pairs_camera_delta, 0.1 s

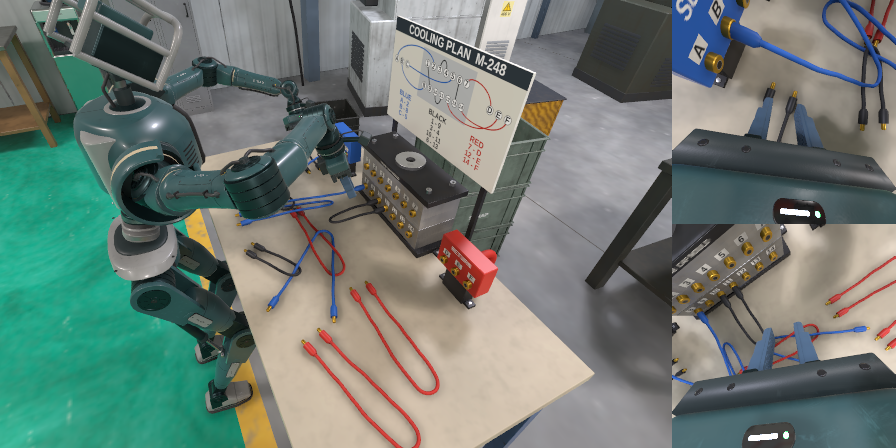R 36 -90 960, 36 68 64, 11 65 -75, 28. L -105 -294 1397, 31 93 21, -82 37 -44, 31. Base. Camera 808, 1 -75 -67

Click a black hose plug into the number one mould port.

R: position x=+0 y=+0 z=+0 | L: position x=+13 y=+6 z=+30 rotation rx=+0.0 ry=+5.2 rz=+4.7 | base forward=+0 left=+0 turn_left=+0.0
